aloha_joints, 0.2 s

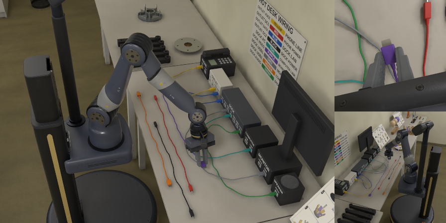R joints 32 31 99 -21 39 62, 415 -281 66, 6 -31 -95, -98 -19 0, 19. Torso joints 383. Base. Camera -38 -1305 1280, 21 73 -65, 96 -26 2
[0.557, 0.542, 1.721, -0.366, 0.687, 1.086, 0.17, 0.383, 0.000, 0.000, 0.000]

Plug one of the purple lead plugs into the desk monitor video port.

[0.558, 0.576, 1.633, -0.271, 0.678, 0.769, 0.00, 0.383, 0.000, 0.000, 0.000]
